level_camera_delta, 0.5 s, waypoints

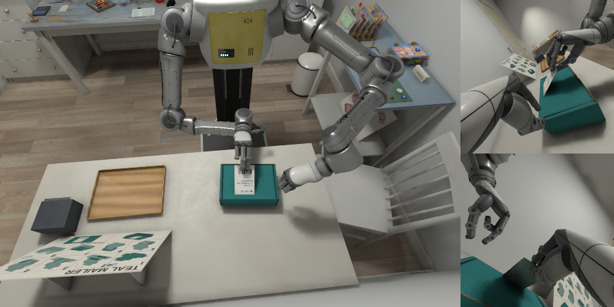R 46 733 378, -7 50 -86, -4 -87 -50, 0, tips 17 41 133, 25 53 135, 7 54 134, -11 47 60. L 192 746 310, -24 97 -5, 94 24 24, 7, tips 16 -34 134, 17 -67 136, 7 -47 80, -11 -44 72. Base. Camera 873, -1 86 52, 100 1 0

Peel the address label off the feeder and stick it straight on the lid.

R500530513500500500500t499513495i498492497m500495498r500500500 L500500500500500500501t500500500i500500499m500500500r500500500 B500500500
